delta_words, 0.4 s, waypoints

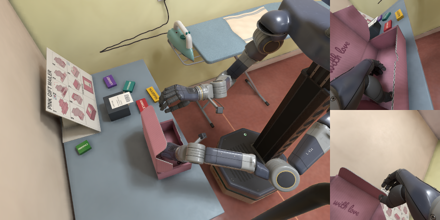R -21 682 493, -82 50 -28, -47 -87 -16, 20, tips 15 29 125, 21 65 126, 4 64 125, -12 64 122, -28 67 109. L 3 937 400, -2 100 -4, 78 -1 -63, 65, tips 15 -9 125, 21 -93 125, 4 -87 125, -12 -90 122, -27 -91 108. Base. Camera 954, -3 81 58, 100 3 0

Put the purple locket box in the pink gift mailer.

R left 3 down 13 away 27 tipaway 2 ccw 1 tipright 14 open 5t500498500i500502500m500503500r500503500l500502500 L right 14 up 47 near 2 ccw 5 open 8t500507500i500501500m500495500r500499500l500499500
